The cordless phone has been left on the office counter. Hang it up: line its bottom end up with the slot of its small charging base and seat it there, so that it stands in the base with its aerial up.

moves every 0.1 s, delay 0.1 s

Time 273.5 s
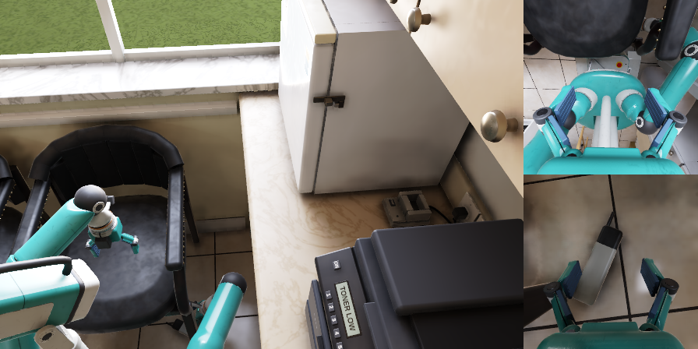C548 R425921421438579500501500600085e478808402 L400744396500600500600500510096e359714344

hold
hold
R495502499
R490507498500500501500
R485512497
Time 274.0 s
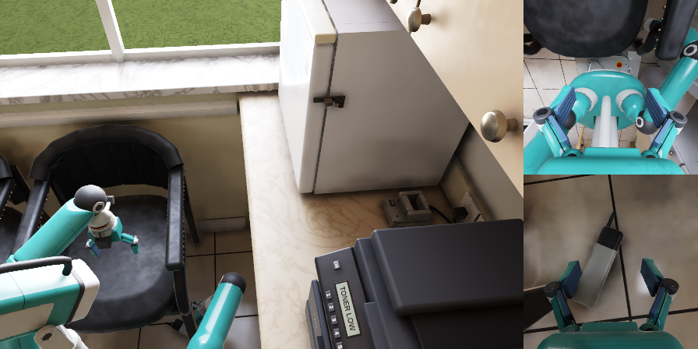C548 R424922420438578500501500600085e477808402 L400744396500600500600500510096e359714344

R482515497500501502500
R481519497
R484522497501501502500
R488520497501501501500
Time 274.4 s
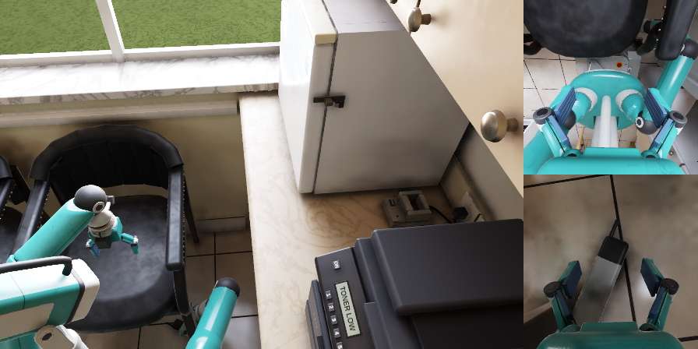C548 R415932419436577501502500600085e470819401 L400744396500600500600500510096e359714344

R493517498
R496513499
R498509499
R499504500
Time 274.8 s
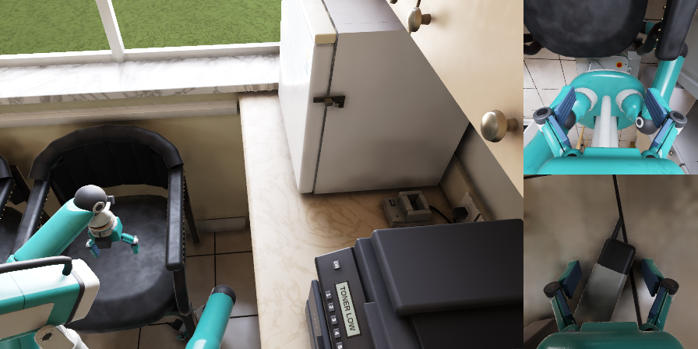C548 R413938418436576501502500600085e468826399 L400744396500600500600500510096e359714344

hold
hold
R500498500500500500460
R500498500500500500460
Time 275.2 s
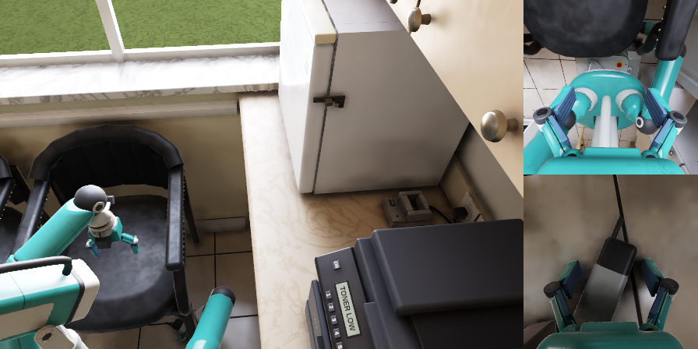C548 R413938418436577502502500600085e468826399 L400744396500600500600500510096e359714344

R500499500500500500460
R500499501500500500460
R499501500500500500460
R498503499500500500460
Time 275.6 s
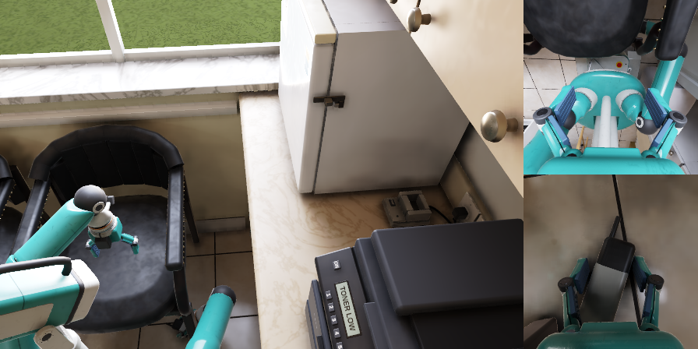C548 R414937419435576501502500600053e468825399 L400744395500600500600500510096e359714344

R497505498500500500490
R497505498500500500490
R497504498500500500490
R498500499500500500490
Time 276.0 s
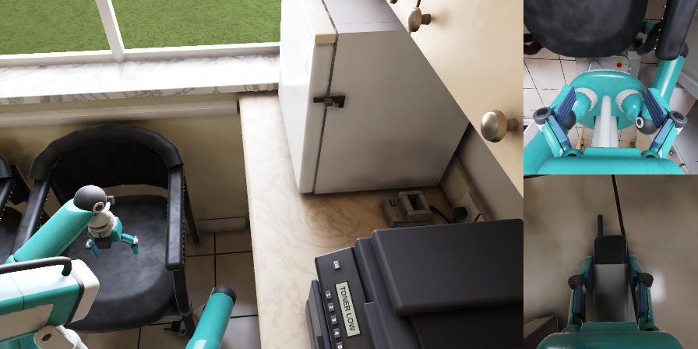C548 R414937419436577501502500600046e468825399 L400744396500600500600500510096e359714344

R499493500
R504483503
R510475507
R513474508
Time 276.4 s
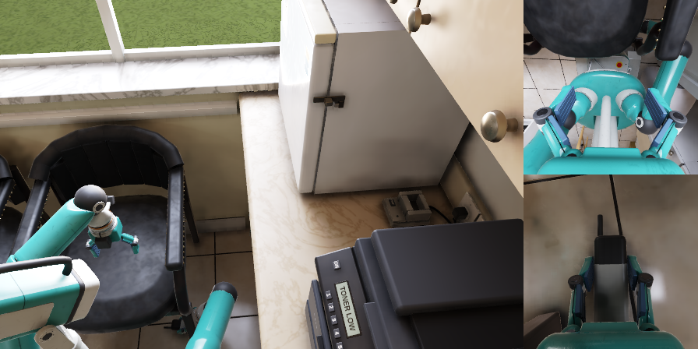C548 R416931420436577502502500600046e470819401 L400744396500600500600500510096e359715344

R513478508
R508486505
hold
hold
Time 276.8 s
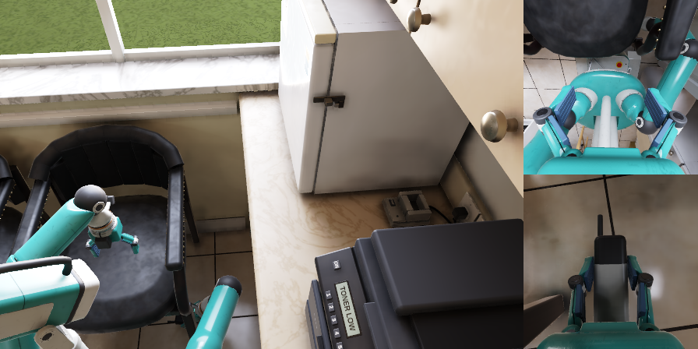C548 R419925422436576501502500600046e473813402 L400744396500600500600500510096e359715344

R500499500
R501498501
R503496502503497499500
R506492504505493499500
R510489506507490499500
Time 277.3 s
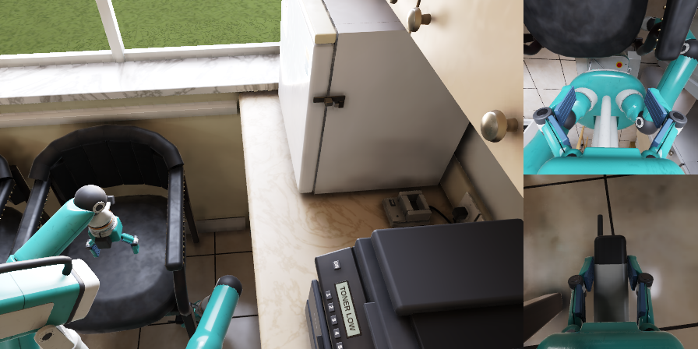C548 R420924423436577501497496600046e474812402 L400744396500600500600500510096e359714344

R512486508509487499500
R512485509510485499500
R513484509511484498500
R512483508510484499500
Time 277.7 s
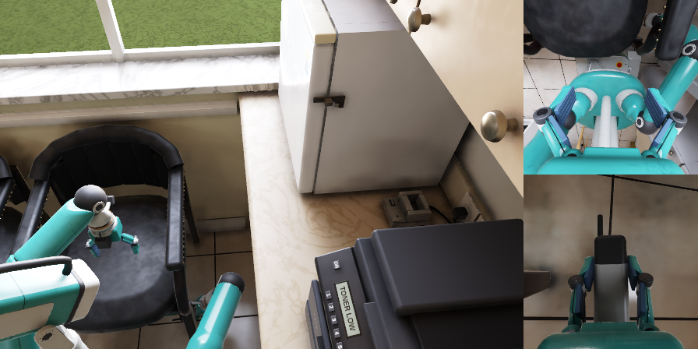C548 R425919426437578499479484596046e476808402 L400744396500600500600500510096e359714344

R511483508510484499500
R511482508509483499500
R511481507509483499500
R511481506509483499500
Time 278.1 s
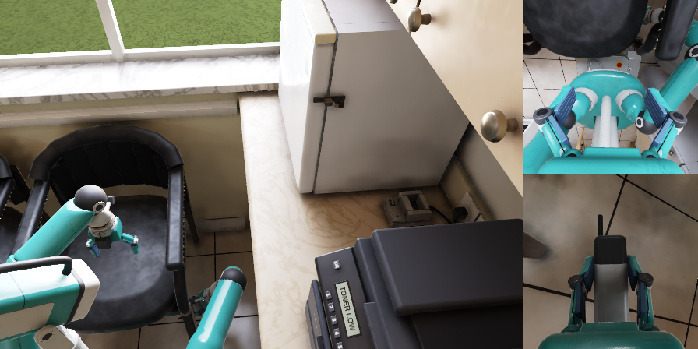C548 R431911430439579495453469583046e478801403 L400744396500600500600500510096e359714344

R510480505508483499500
R511478505506482498500
R511477503505482498500
R511475502504482497500
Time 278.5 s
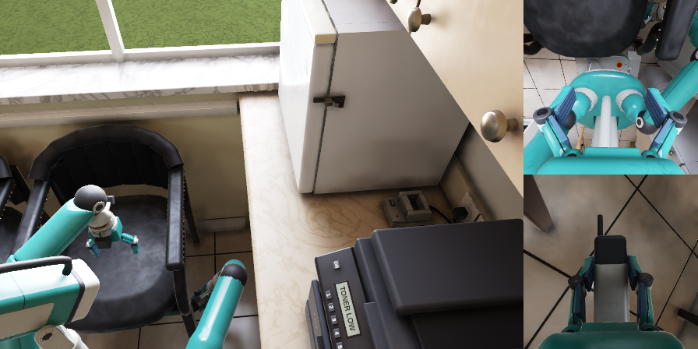C548 R435904432443581488435464566046e478796403 L400744396500600500600500510096e359714344

R511473500503481496500
R512471498501482494500
R514469497499483493500
R515466497498483491500
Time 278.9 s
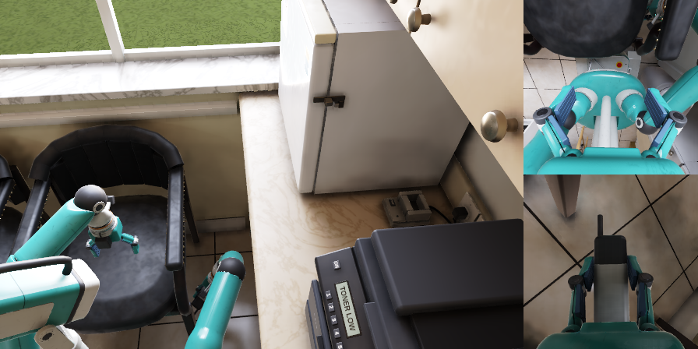C548 R441891431455586475415468542046e477783403 L400744396500600500600500510096e359714344

R516462496498483489500
R517457495498484489500
R518453495497485489500
R517450495497486490500
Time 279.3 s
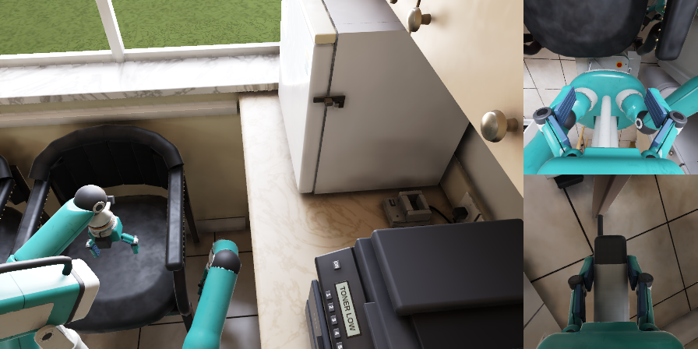C548 R448873429477590464404483521046e473769401 L400744396500600500600500510096e359714344

R515448494498486492500
R513447492498486496500
R511446491497487499500
R509446489497488500500
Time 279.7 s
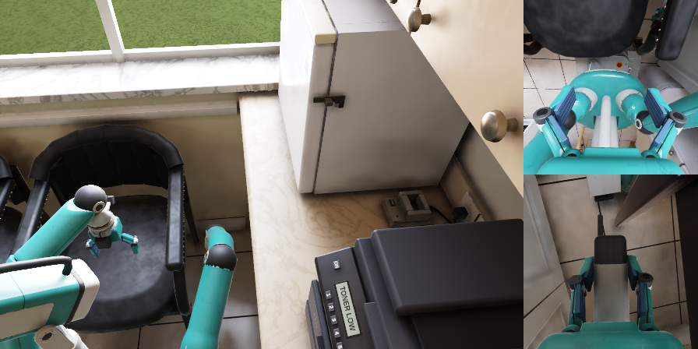C548 R455851426491590458400491501046e472754395 L400744396500600500600500510096e359715344

R508446488497490501500
R507447487497492500500
R507447486497494499500
R508447485498496498500
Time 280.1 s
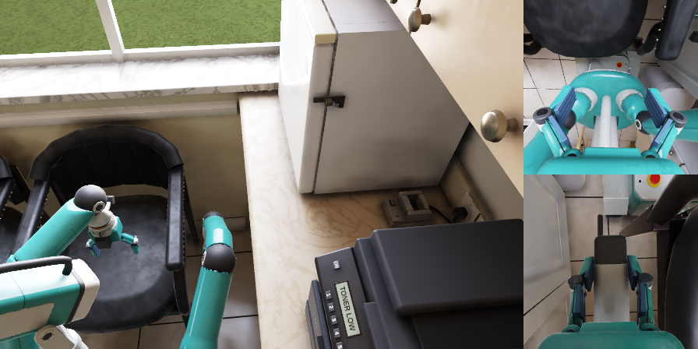C548 R458828421497589454401491488046e472741386 L400744396500600500600500510096e359715344

R508447485498497497500
R508447485498499495500
R508449486498500495500
R508454487498500496500
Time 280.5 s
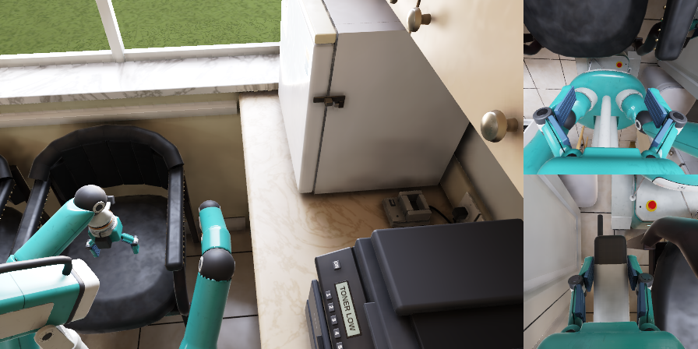C548 R462806415504588452401497486046e473730376 L400744396500600500600500510096e359715344

R506461488498499497500
R503471491499499498500
R502479494
R501488497
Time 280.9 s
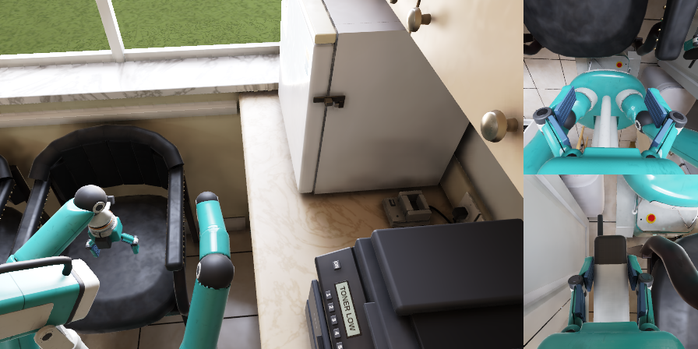C548 R464793410507587451401500485046e473726370 L400744396500600500600500510096e359715344

hold
hold
hold
R500498499
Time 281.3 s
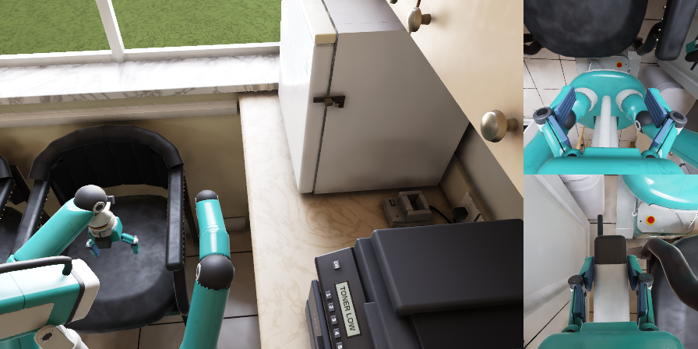C548 R464792410507587451401500485046e473726370 L400744396500600500600500510096e359714344

R500495499 L500496500
R500492500e500494500 L500492500e500494500
R500489500e500489501 L500489499e499488499
R500486500e500486501 L500486499e499485499
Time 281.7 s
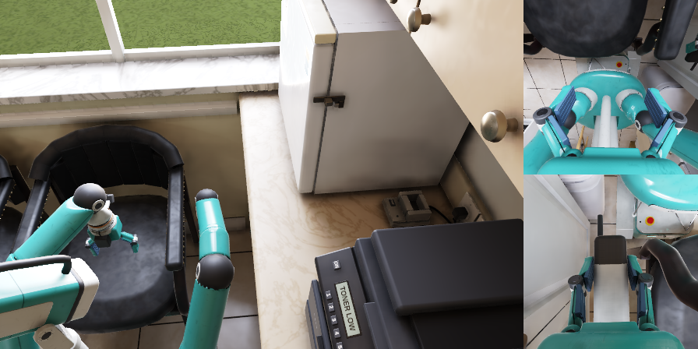C548 R464789410507587451401500485046e473723370 L400741396500600500600500510096e359712344

R500483500e500484500 L500483500e500484500
R500480500e500481500 L500480500e500481500
R500477500e500479500 L500477499e500479500
R500474500e500478499 L500475499e501479501
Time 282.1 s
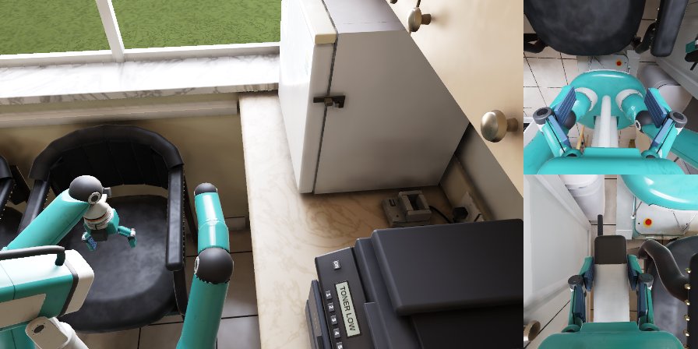C548 R464781410507587451401500485046e473715370 L400733396500600500600500510096e360704344

R500472500e499478499 L500474500e502480501
R500474499e500479499 L500475500e502480501
R500478499e500480500 L500478499e500480500
R500479499e500480501 L500479499e500480499
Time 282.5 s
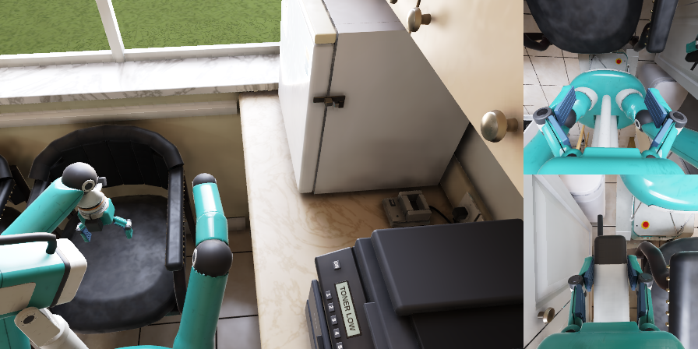C548 R464772410507587451401500485046e473708370 L400724396500600500600500510096e360698344

R500479500e500480501 L500479500e500480500
R500478500e500480500 L500478500e500480500
R500478500e500480500 L500478499e500480500
R500478500e500480500 L500479499e500480500
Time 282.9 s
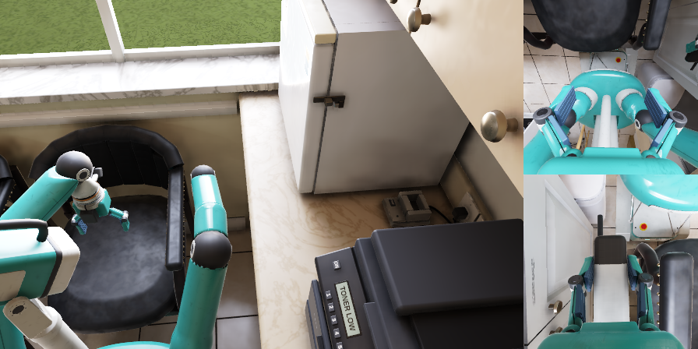C548 R464763410507587451401500485046e473700370 L400715396500600500600500510096e360689344

R500479499e500480500 L500480499e499480500
R500480499e500480500 L500480500e499480500
R500478500e500480500 L500478500e500480500
R500478500e500480500 L500478500e500480500
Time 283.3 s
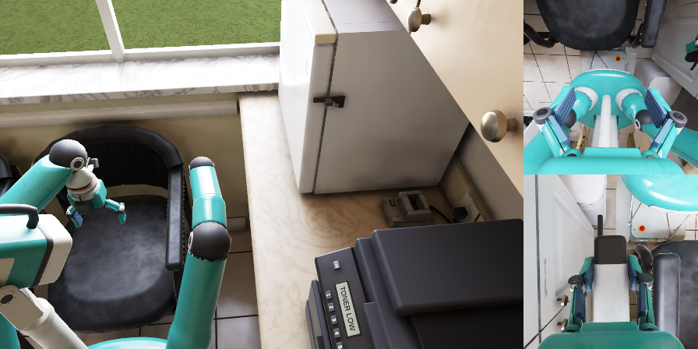C548 R464753410507587451401500485046e473689370 L400705396500600500600500510096e360678344

R500479500e500480500 L500479499e500480500
R500479499e500480500 L500480499e499480499
R500478500e500480500 L500479499e499480500
R500478500e500480500 L500479499e500480500
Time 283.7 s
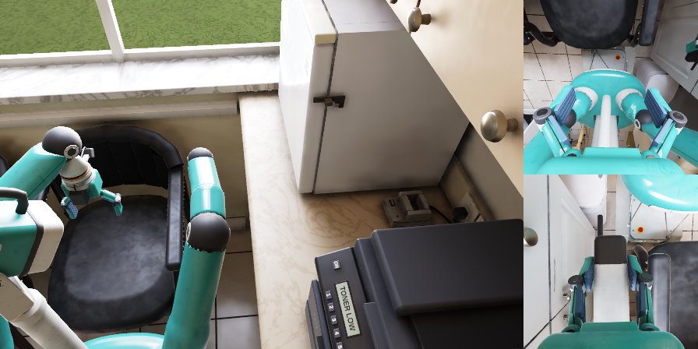C548 R464745410507587451401500485046e473680370 L400697396500600500600500510096e360669344

R500479500e500480500 L500479500e500480500
R500479499e500480500 L500479500e500480500
R500479499e500480500 L500479499e500480500
R500479500e500480500 L500480499e500480500
